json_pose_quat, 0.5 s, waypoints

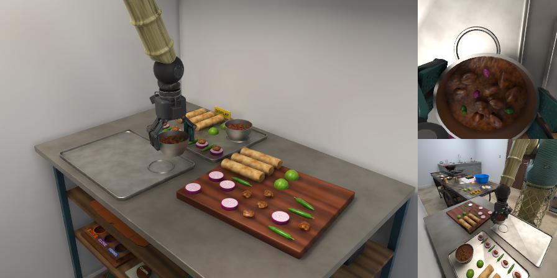R 762 -186 100, 0 0 -100, 88 -47 0, 103. Base. Camera -115 -866 639, 76 48 -43, 53 -85 0
{"arm": {"position": [0.762, -0.186, 0.100], "rotation": [0.003, 0.858, 0.514, 0.000], "gripper": 0.103}, "base": [0.000, 0.000, 0.000]}

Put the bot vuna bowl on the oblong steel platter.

{"arm": {"position": [0.756, -0.146, 0.061], "rotation": [0.000, 0.766, 0.643, 0.000], "gripper": 0.095}, "base": [0.000, 0.000, -0.001]}
